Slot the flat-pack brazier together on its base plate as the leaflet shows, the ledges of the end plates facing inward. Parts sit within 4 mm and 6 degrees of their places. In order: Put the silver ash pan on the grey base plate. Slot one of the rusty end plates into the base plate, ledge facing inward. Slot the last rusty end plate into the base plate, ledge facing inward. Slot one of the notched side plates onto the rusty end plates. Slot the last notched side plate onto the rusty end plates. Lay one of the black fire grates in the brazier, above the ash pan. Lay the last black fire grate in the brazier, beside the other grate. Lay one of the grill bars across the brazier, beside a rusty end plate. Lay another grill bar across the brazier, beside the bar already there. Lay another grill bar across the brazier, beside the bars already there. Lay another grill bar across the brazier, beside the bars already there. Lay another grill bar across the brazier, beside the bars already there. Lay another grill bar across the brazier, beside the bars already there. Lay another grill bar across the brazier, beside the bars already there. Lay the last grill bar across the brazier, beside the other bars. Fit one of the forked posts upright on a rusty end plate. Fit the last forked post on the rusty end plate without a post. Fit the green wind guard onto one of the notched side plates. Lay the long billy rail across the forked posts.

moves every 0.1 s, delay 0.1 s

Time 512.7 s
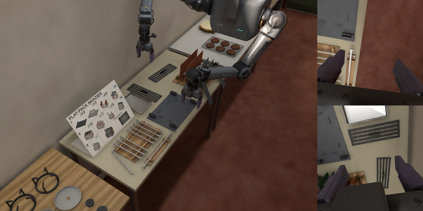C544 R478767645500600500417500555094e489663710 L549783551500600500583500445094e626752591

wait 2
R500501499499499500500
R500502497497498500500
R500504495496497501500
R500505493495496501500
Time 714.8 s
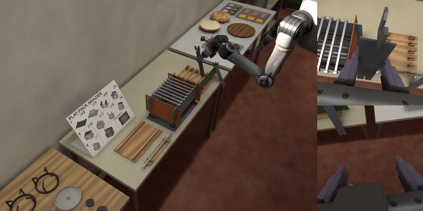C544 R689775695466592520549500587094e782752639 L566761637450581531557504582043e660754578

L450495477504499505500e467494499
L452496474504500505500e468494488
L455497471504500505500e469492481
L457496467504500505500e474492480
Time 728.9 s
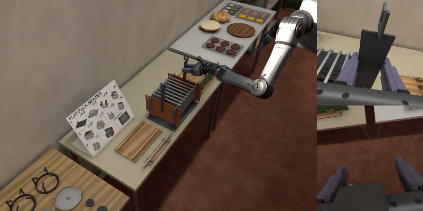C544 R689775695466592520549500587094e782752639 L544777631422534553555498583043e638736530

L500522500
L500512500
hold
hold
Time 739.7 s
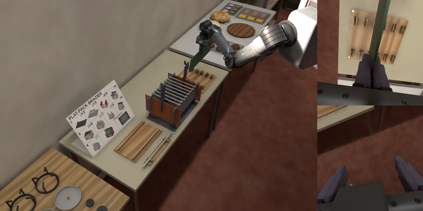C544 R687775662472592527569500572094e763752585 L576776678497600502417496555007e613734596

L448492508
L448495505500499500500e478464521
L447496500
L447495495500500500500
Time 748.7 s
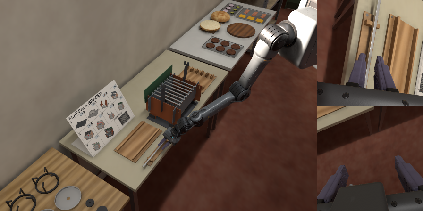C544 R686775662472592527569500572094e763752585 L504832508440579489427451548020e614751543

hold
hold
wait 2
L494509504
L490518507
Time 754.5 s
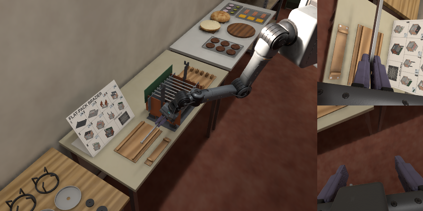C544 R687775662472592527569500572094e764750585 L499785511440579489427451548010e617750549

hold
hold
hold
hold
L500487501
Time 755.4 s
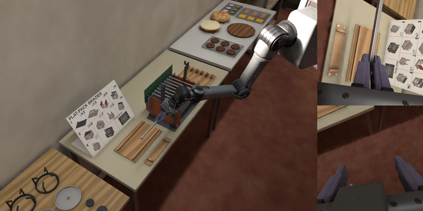C544 R686775662472592527569500572094e763752586 L500775514439579489428451548010e617752548

L512469539
L514476544
L514481548
L514486550
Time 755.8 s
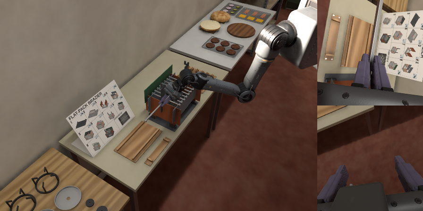C544 R687775662472592527569500572094e763752586 L505761531439578489428450548010e622753540

L514488550
L515491550
L515493551501501500500
L515495552
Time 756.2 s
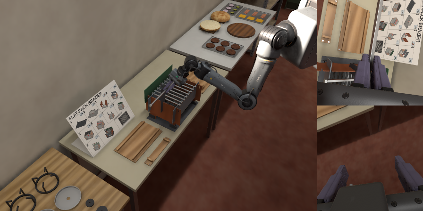C544 R687775662472592527569500572094e763752586 L512755553439578489428450548010e619748522

L516496552e463479481
L515496551500501500500
L515496551
L515498552
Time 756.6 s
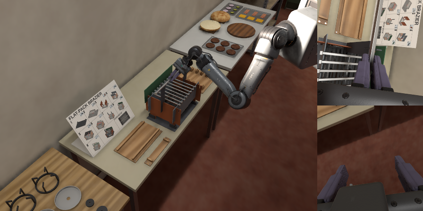C544 R687775662472592527569500572094e763752586 L519753576439578490428450549010e603739514

L515500549
L512505540
L508509529
L504506515
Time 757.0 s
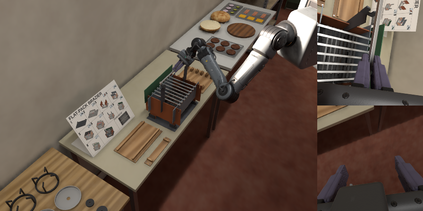C544 R686775662472592527569500572094e763752586 L526754596439578490428450549010e590733521

hold
L499500500
hold
L500500500500500501500
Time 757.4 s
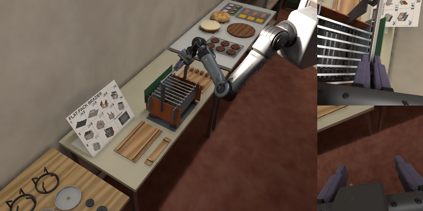C544 R687775662472592527569500572094e763752586 L527755600439579491428450549010e588734523

hold
L500501500
L500504501
L500507501
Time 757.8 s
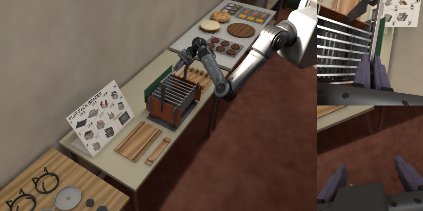C544 R687775662472592527569500572094e763752586 L527756600438578491429449549010e588733523

L500508501500501500500
L500508501
L500509500
L500509500
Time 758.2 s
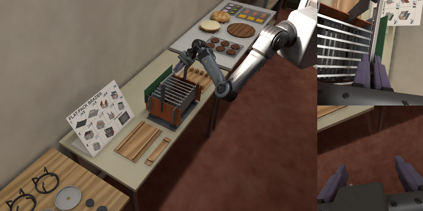C544 R687775662472592527569500572094e763752586 L527759601438578491429450549010e589734523

L500509500
L499507500500499500500
L498504500500498500500
L498503501
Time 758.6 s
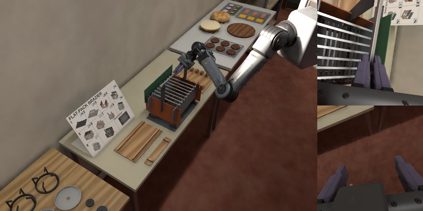C544 R687775662472592527569500572094e763752586 L527763601438578491429450549010e590734522

L499504501
L500504501
hold
hold
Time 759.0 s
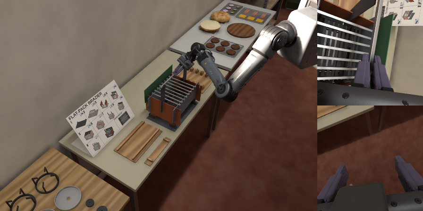C544 R687775662472592527569500572094e763752586 L526765601439578490428450548010e590735523

hold
L500500499500500500510
L500500499500500500507
hold
hold
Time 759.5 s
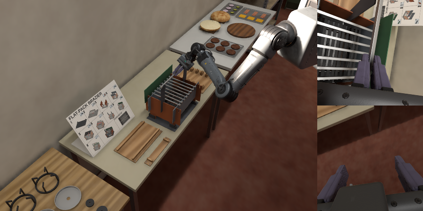C544 R687775662472592527569500572094e763752586 L526765601439578490428450548010e590735523

hold
hold
hold
hold
L504492498500500500540
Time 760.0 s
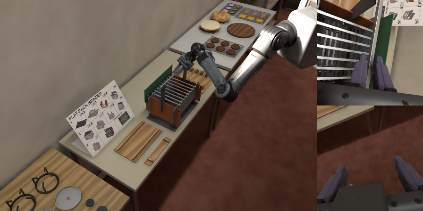C544 R687775662472592527569500572094e763752586 L526765601439578490428450548017e590735523

L508482495500500502540
L511473492503499507540
L514466490507499512540e473459468
L517462489508500515540e465442467
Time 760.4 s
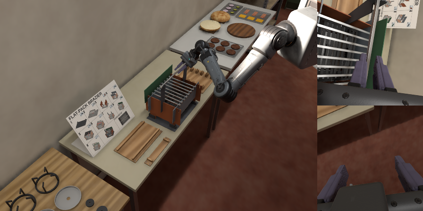C544 R687775662472592527569500572094e763752586 L530756598433574492432443545019e587730518

L518463490508500515540e463431475
L516467492507500512540e467432487
L513474494505500509537
L508485497
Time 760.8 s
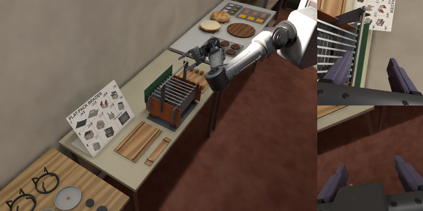C544 R686775662472592527569500572094e763752585 L538740594419559501446425538077e571701507

L502495499501500501500
hold
L500500500
hold
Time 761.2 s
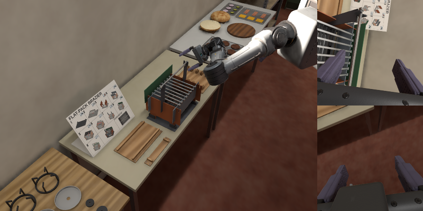C544 R687775662472592527569500572094e763752586 L539738593418557502448423537092e567692507

hold
hold
hold
hold
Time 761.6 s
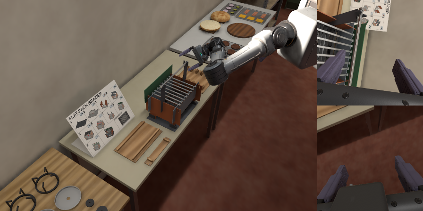C544 R687775662472592527569500572094e763752586 L539738593418557501448423537092e567692507

hold
hold
hold
hold
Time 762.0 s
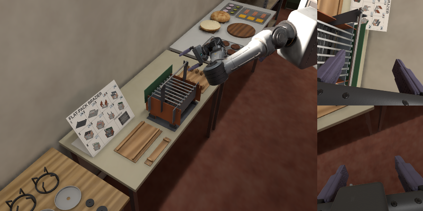C544 R687775662472592527569500572094e763752586 L539738593418557501448423537092e567692507

done
